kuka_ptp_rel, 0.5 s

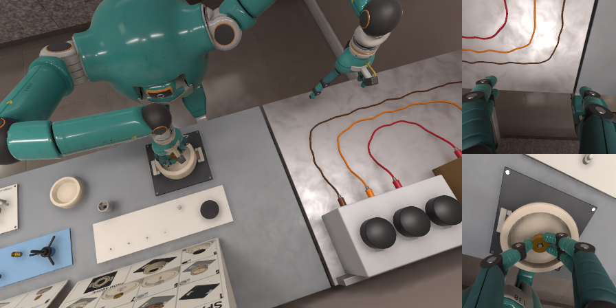R joints 140 48 -91 118 110 -78 162, 385 -19 66, 0 -4 -100, 39 -92 3, 16, tips 0 -17 145, 12 14 145, -12 18 147. L joints 57 133 -24 98 -51 92 -83, 388 484 207, 0 0 -100, 0 -100 0, 126, tips 0 75 145, 12 -74 147, -12 -74 147. Torso joints 349. Base. Camera 727 82 840, -35 8 -93, 29 96 -3

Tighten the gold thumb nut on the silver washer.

R: PTP_REL {A1 0.78, A2 -0.21, A3 -1.02, A4 -0.48, A5 0.81, A6 0.53, A7 0.57}
R: GRIP(2.1)
R: SET_thumb({thumb_x 0.0, thumb_y -16.9, thumb_z 10.0})
R: SET_index({index_x 0.0, index_y 12.9, index_z 6.0})
R: SET_middle({middle_x 0.0, middle_y 14.1, middle_z 7.1})
